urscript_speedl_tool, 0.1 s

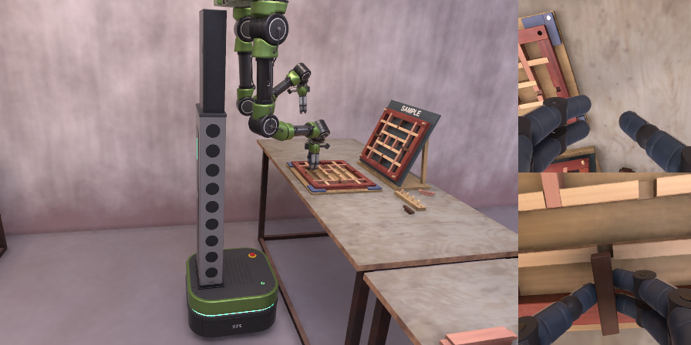R 307 627 1827, 3 100 6, 21 5 -98, 9, tips 0 -13 145, 12 13 147, -12 13 146. L 271 385 2123, 13 99 6, 6 -7 100, 23, tips 0 21 145, 12 -20 147, -12 -19 146. Base. Camera 677, 2 34 94, 100 -5 0

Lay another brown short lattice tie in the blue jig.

speedl(in_tool([-0.003, 0.008, 0.027, 0.00, 0.00, 0.00]), a=5) # right
rq_move(255) # right
set_thumb([0.000, 0.000, 0.000]) # right
set_index([0.000, 0.000, 0.000]) # right
set_middle([0.000, 0.000, 0.000]) # right
speedl(in_tool([0.000, 0.000, 0.000, 0.00, 0.00, 0.00]), a=5) # left
rq_move(208) # left
set_thumb([0.000, 0.000, 0.000]) # left
set_index([0.000, 0.000, 0.000]) # left
set_middle([0.000, 0.000, 0.000]) # left
set_base([0.000, 0.000, 0.00])
